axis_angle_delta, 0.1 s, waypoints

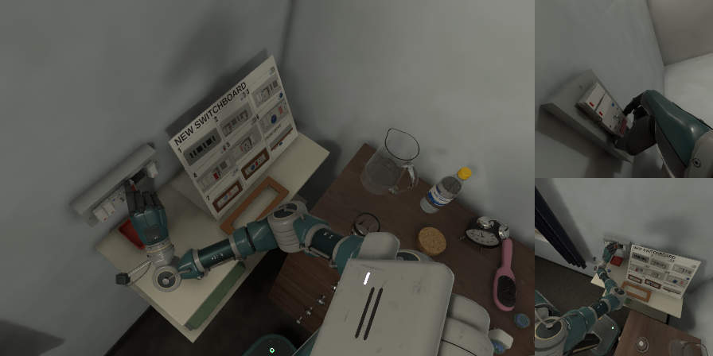R 623 46 202, 97 -26 -1, 0 -1 100, 25, tips 14 19 124, 15 72 125, 7 45 63, -10 43 56, -22 41 51. Base. Camera 151 142 1011, 31 -40 -86, -66 -74 11

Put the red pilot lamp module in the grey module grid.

position: -0.3 0.0 0.0; rotation: -0.72 0.42 0.55 0.4; gripper: 1.0; thumb: 0.1 1.1 -0.2; index: 0.1 -1.2 -0.3; middle: 0.0 0.0 0.0; ring: 0.0 0.0 0.0; little: 0.1 -0.1 0.0
base: -0.1 0.0 -0.1
